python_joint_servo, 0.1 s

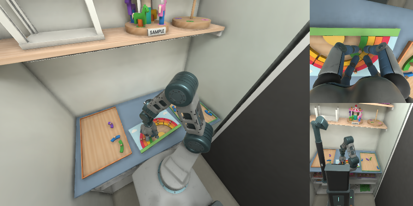R joints 69 -104 21 133 0 26 -19, 352 6 54, 0 0 -100, 59 81 -1, 24, tips 0 -22 157, 22 0 157, 0 21 157, -22 0 157. Torso joints 575. Base. Camera 12 128 788, 62 -30 -73, -44 -90 0
arm.servo_j([1.205, -1.815, 0.369, 2.327, 0.002, 0.450, -0.332])
arm.gripper.move(0.024)
arm.move_thumb(0.000, -0.022, 0.157)
arm.move_index(0.022, 0.000, 0.157)
arm.move_middle(0.000, 0.021, 0.157)
arm.move_ring(-0.022, 0.000, 0.157)
torso.move(0.575)
base.move(0.000, 0.000, 0.000)

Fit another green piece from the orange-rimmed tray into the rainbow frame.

arm.servo_j([1.165, -1.831, 0.347, 2.290, 0.001, 0.510, -0.172])
arm.move_index(0.023, 0.000, 0.157)
arm.move_ring(-0.022, 0.000, 0.158)
